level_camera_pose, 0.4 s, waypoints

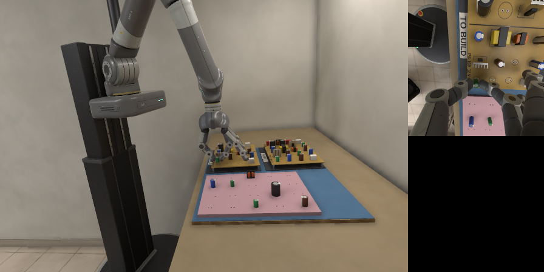R 19 311 846, 0 100 0, 99 0 -11, 9, tips 0 -17 175, 30 105 171, 0 15 178, -30 105 171. Base. Camera 381, -3 26 97, 100 10 0
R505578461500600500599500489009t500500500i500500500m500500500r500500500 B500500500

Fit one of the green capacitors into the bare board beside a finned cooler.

R505578462500600500599500488000t500503499m500495498
